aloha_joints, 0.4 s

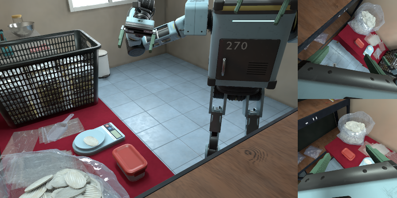R joints 13 65 41 134 -111 91 14, 386 -461 484, 81 -2 -59, 10 -98 18, 110. L joints 126 11 -70 86 -88 91 67, 453 -49 615, 43 -34 -84, -27 -93 23, 110. Torso joints 505. Camera 1280 -194 782, -84 -21 -50, -21 98 -5
[2.200, 0.200, -1.219, 1.499, -1.534, 1.583, 1.163, 1.00, 0.221, 1.141, 0.714, 2.333, -1.940, 1.595, 0.240, 1.00, 0.505]

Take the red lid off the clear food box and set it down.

[2.186, 0.199, -1.220, 1.495, -1.538, 1.580, 1.159, 1.00, 0.221, 1.140, 0.700, 2.332, -1.949, 1.598, 0.244, 1.00, 0.506]
